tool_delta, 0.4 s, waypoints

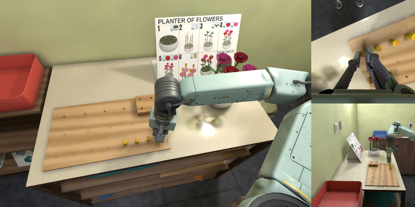R 49 578 273, 0 100 0, -99 0 16, 13. Base. Camera 629, 5 81 59, 100 -6 0

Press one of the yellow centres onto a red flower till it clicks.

R404442398500500500487 B500500500
